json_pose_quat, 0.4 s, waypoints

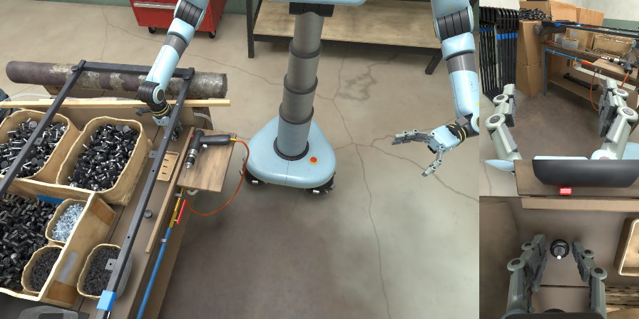R 354 -449 9, -3 10 -99, 100 6 -3, 38. L 428 340 168, 59 -80 -7, -80 -60 4, 104. Camera 990 3 938, -51 -16 -84, -21 98 -6
{"right": {"position": [0.354, -0.449, 0.009], "rotation": [0.045, -0.686, -0.726, -0.023], "gripper": 0.038}, "left": {"position": [0.428, 0.340, 0.168], "rotation": [0.318, 0.659, -0.318, 0.603], "gripper": 0.104}}

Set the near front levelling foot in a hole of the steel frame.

{"right": {"position": [0.355, -0.449, 0.006], "rotation": [0.044, -0.689, -0.723, -0.023]}}
